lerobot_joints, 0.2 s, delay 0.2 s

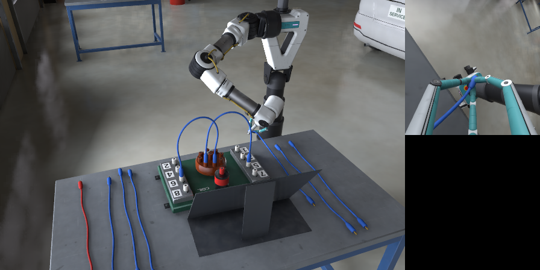R joints 75 52 -114 103 -80 85 103, 235 -224 29, -61 -7 -79, -49 82 31, 12, tips 0 -11 198, 10 6 199, -11 8 199. Torso joints 438. Base. Camera 1596 -787 935, -82 18 -54, 22 98 -1
{"j1.pos": 75.4, "j2.pos": 51.6, "j3.pos": -113.6, "j4.pos": 103.3, "j5.pos": -80.5, "j6.pos": 84.6, "j7.pos": 103.2, "grip.pos": 7, "thumb_x.pos": 0.0, "thumb_y.pos": -10.6, "thumb_z.pos": 198.0, "index_x.pos": 10.4, "index_y.pos": 6.3, "index_z.pos": 198.7, "middle_x.pos": -11.4, "middle_y.pos": 7.9, "middle_z.pos": 199.1, "t1.pos": 437.5, "forward.pos": 0.0, "left.pos": 0.0, "turn_left.pos": 0.0}

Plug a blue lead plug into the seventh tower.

{"j1.pos": 75.4, "j2.pos": 51.6, "j3.pos": -113.6, "j4.pos": 103.3, "j5.pos": -80.5, "j6.pos": 84.5, "j7.pos": 103.2, "grip.pos": 11, "thumb_x.pos": 0.0, "thumb_y.pos": 9.2, "thumb_z.pos": 190.2, "index_x.pos": -16.4, "index_y.pos": -7.8, "index_z.pos": 185.8, "middle_x.pos": 16.8, "middle_y.pos": -11.9, "middle_z.pos": 184.1, "t1.pos": 437.5, "forward.pos": 0.1, "left.pos": 0.0, "turn_left.pos": 0.0}
